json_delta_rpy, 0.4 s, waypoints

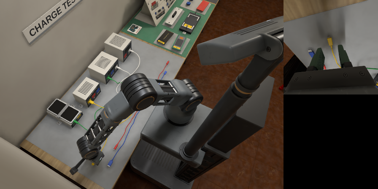R 323 390 45, 0 0 -100, 100 -3 0, 40. Base. Camera 41 520 1050, 22 -48 -85, -88 -47 4

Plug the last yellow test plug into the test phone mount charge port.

{"arm": {"position": {"x": 1.0, "y": -3.1, "z": -33.6}, "rotation": {"roll": 0.1, "pitch": 0.0, "yaw": 0.4}, "grip": 0.24}}
